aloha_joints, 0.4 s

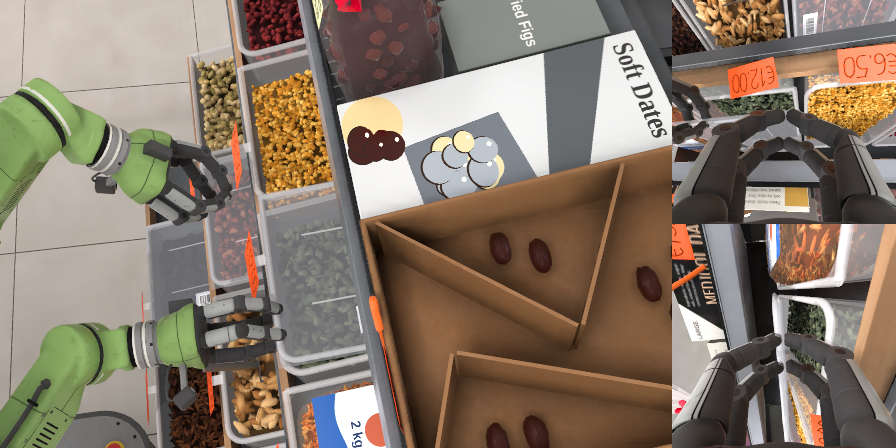R joints -53 -37 53 79 72 62 69, 502 31 1150, 100 0 7, 7 0 -100, 0, tips 18 -9 145, 18 6 143, -18 8 145, -18 -8 144. L joints 12 -39 50 130 53 -115 -68, 444 213 1188, 75 -9 -65, 16 99 5, 0, tips 18 10 143, 18 -7 142, -18 -6 143, -18 6 142. Torso joints 839. Camera 449 -333 2070, 15 47 -87, 98 -17 8
[0.215, -0.686, 0.879, 2.272, 0.918, -2.002, -1.180, 0.00, 0.018, 0.010, 0.143, 0.018, -0.007, 0.142, -0.018, -0.006, 0.143, -0.018, 0.006, 0.142, -0.926, -0.653, 0.933, 1.385, 1.261, 1.084, 1.210, 0.00, 0.018, -0.009, 0.145, 0.018, 0.006, 0.143, -0.018, 0.008, 0.145, -0.018, -0.008, 0.144, 0.839]

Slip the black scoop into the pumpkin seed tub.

[0.447, -0.773, 0.902, 2.322, 1.124, -2.069, -1.300, 0.13, 0.018, 0.017, 0.147, 0.018, -0.017, 0.147, -0.018, -0.017, 0.147, -0.018, 0.016, 0.147, -0.954, -0.688, 0.962, 1.386, 1.346, 1.127, 1.121, 0.00, 0.018, -0.003, 0.143, 0.018, -0.006, 0.137, -0.018, 0.002, 0.143, -0.018, 0.003, 0.139, 0.839]
